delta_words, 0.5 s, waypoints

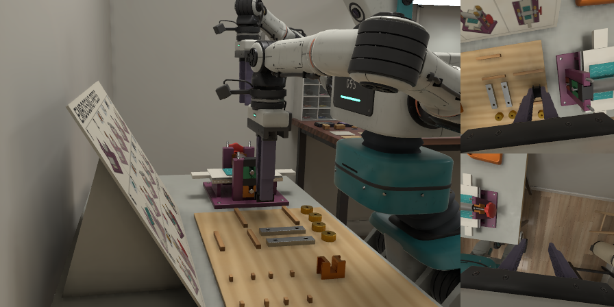R 48 131 1333, 0 100 0, -19 0 98, 60. L 72 265 878, 0 100 0, -19 0 98, 20. Base. Camera 1122, 0 21 98, 100 -2 0

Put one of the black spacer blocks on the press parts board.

R right 0 cw 1 L down 24 tipaway 0 close 20 B500500500
